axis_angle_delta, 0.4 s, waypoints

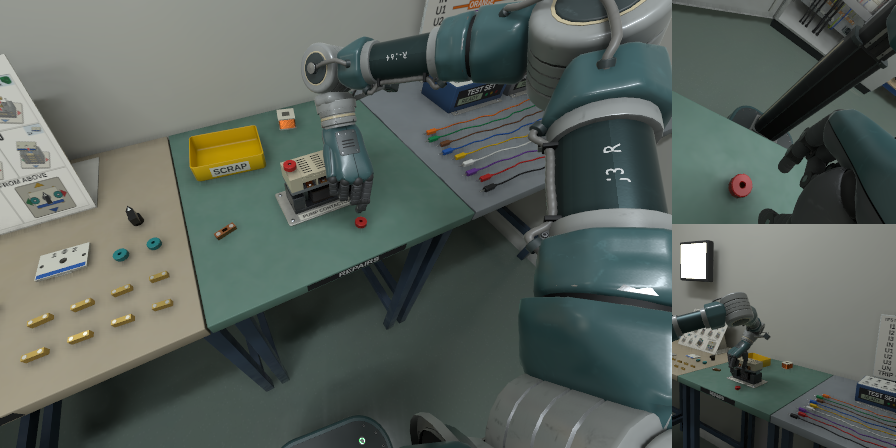R 477 -182 79, 0 0 -100, -100 3 0, 22, tips 15 21 124, 15 72 125, 6 44 71, -10 41 61, -22 40 56. Base. Camera 125 -27 483, 59 -20 -79, -32 -95 0

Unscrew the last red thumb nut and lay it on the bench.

position: 3.8 5.1 5.0; rotation: 0.00 -0.01 -1.00 48.6; gripper: 2.2; thumb: 0.0 0.0 0.0; index: 0.0 0.0 0.0; middle: 0.0 0.0 0.2; ring: 0.0 0.0 0.5; little: 0.1 -0.1 0.4
base: 0.0 0.0 0.0
